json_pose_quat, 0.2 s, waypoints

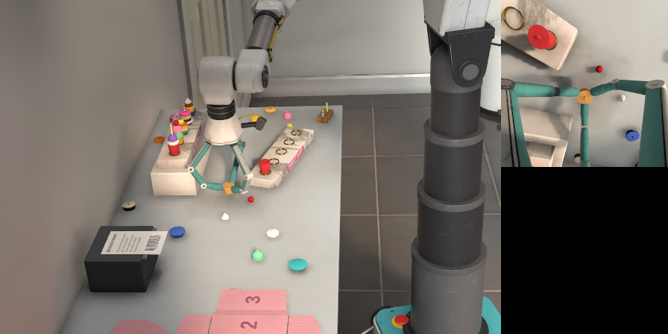R 462 -136 4, 0 0 -100, 51 86 0, 22, tips 0 -16 167, 15 9 167, -16 9 167. Base. Camera 589 1445 964, -10 -87 -49, -99 15 -8
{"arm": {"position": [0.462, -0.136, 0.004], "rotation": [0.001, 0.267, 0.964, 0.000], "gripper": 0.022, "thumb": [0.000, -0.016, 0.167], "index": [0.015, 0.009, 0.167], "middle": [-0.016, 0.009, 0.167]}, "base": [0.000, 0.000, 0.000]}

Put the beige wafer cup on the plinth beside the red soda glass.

{"arm": {"position": [0.408, -0.142, 0.035], "rotation": [0.000, 0.296, 0.955, 0.000], "gripper": 0.007, "thumb": [0.000, -0.012, 0.165], "index": [0.010, 0.005, 0.164], "middle": [-0.011, 0.006, 0.165]}}
